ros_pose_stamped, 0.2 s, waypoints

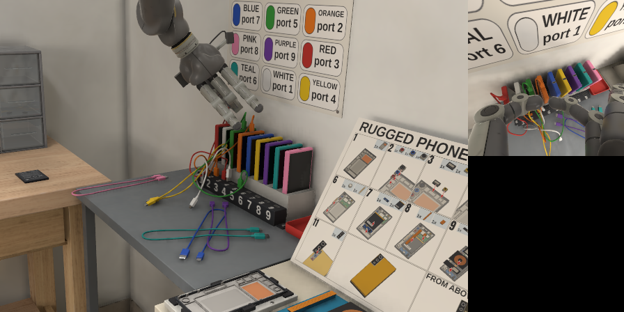R 767 -131 223, 49 -43 -76, -67 -74 -1, 10, tips 0 -18 158, 30 121 160, 0 15 160, -30 125 157. Base. Camera -263 -810 473, 80 53 -29, 56 -83 4
pose: {position: {x: 0.7665, y: -0.1308, z: 0.2229}, orientation: {x: 0.875, y: -0.337, z: 0.327, w: 0.122}}
gripper: {position: 0.0097}
thumb: {thumb_x: 0.0000, thumb_y: -0.0181, thumb_z: 0.1582}
index: {index_x: 0.0303, index_y: 0.1215, index_z: 0.1599}
middle: {middle_x: 0.0000, middle_y: 0.0149, middle_z: 0.1598}
ring: {ring_x: -0.0303, ring_y: 0.1247, ring_z: 0.1567}
base: {forward: 0.0000, left: 0.0000, turn_left: 0.000}

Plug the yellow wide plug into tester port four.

pose: {position: {x: 0.7540, y: -0.1119, z: 0.2091}, orientation: {x: 0.852, y: -0.434, z: 0.272, w: 0.111}}
gripper: {position: 0.0095}
thumb: {thumb_x: 0.0000, thumb_y: -0.0176, thumb_z: 0.1579}
index: {index_x: 0.0303, index_y: 0.1251, index_z: 0.1563}
middle: {middle_x: 0.0000, middle_y: 0.0146, middle_z: 0.1594}
ring: {ring_x: -0.0303, ring_y: 0.1249, ring_z: 0.1566}
